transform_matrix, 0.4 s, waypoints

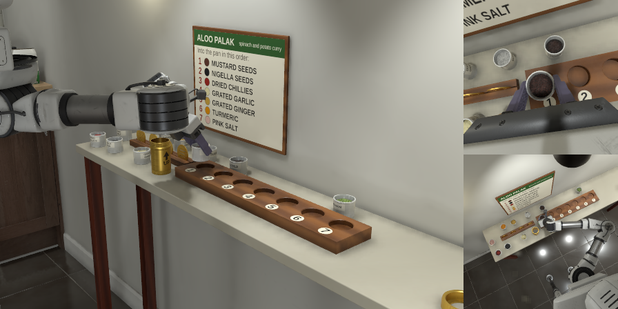R 734 65 82, 57 7 -82, 12 -99 0, 49. Camera 27 -1226 536, 51 81 -31, 85 -53 0
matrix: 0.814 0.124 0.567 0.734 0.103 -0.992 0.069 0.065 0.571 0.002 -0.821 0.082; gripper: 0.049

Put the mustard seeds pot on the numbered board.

matrix: 0.814 0.122 0.568 0.744 0.102 -0.992 0.068 0.058 0.572 0.003 -0.820 0.059; gripper: 0.044
